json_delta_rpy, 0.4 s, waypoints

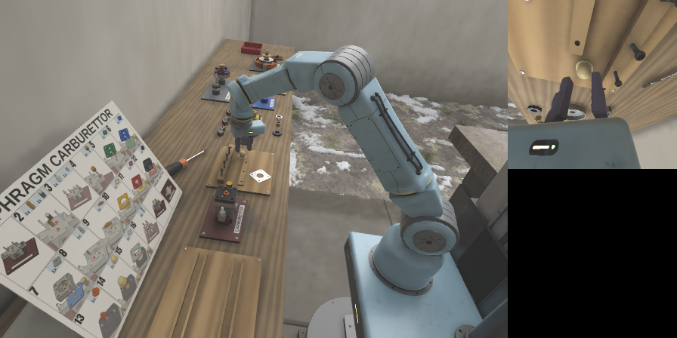R 559 -270 44, 0 -1 -100, 86 50 0, 30. Camera 450 539 579, 5 -80 -60, -99 -13 8

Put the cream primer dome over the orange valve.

{"arm": {"position": {"x": -1.7, "y": -1.1, "z": -18.1}}}
